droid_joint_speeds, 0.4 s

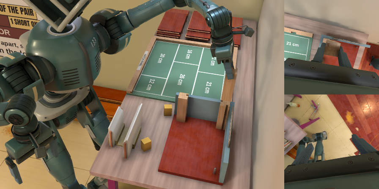R joints 139 79 -114 116 -71 108 -142, 342 -370 240, 0 0 -100, 0 -100 0, 110. L joints 129 41 -114 82 100 -87 61, 558 289 297, 31 14 -94, 43 -90 0, 35. Torso joints 342. Base. Camera 958 -643 1012, -50 58 -65, 76 65 0

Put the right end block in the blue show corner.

[0.00, 0.00, 0.00, 0.00, 0.00, 0.00, 0.00, 0.00, -0.15, -0.58, 0.10, -0.30, 0.07, 0.04, 0.30, 1.00, 0.000, 0.000, 0.000, 0.000]
